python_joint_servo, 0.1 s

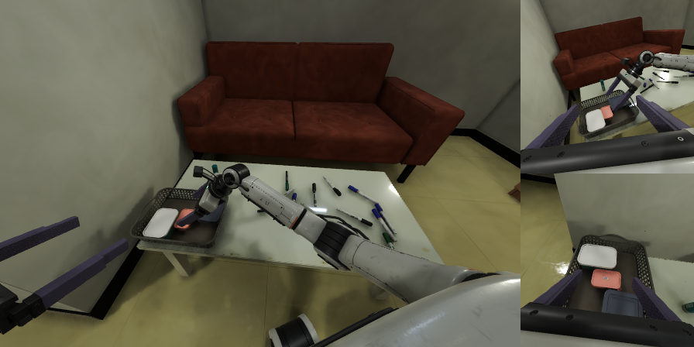R joints 41 5 -39 72 -129 61 -31, 599 76 484, 33 65 -68, 89 -45 0, 112. L joints -3 17 28 140 -111 85 -28, 433 220 668, 71 -59 -39, -65 -76 -3, 128. Torso joints 12. Head -20 41. Camera 149 -29 989, 71 -26 -66, -35 -94 0
right.servo_j([0.718, 0.086, -0.673, 1.254, -2.253, 1.067, -0.549])
right.gripper.move(0.112)
left.servo_j([-0.049, 0.295, 0.487, 2.439, -1.943, 1.481, -0.494])
left.gripper.move(0.128)
torso.move(0.012)
head.move(-0.352, 0.720)

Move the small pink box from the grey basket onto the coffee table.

right.servo_j([0.721, 0.063, -0.681, 1.195, -2.251, 1.029, -0.577])
